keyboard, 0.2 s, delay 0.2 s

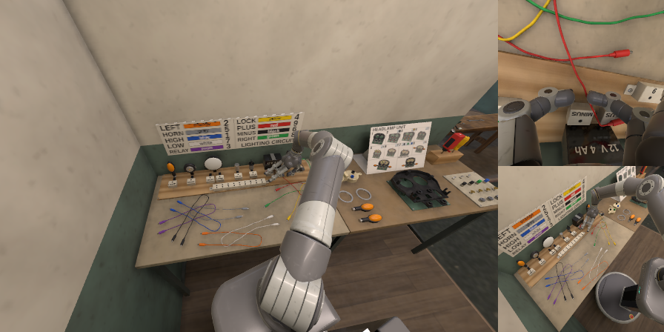R 224 849 759, -19 98 -7, -92 -21 -34, 17, tips 0 -21 158, 30 125 157, 0 19 160, -30 125 157. Base. Camera 891, 0 71 71, 100 0 0

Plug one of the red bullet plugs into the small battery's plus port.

> f10 x1
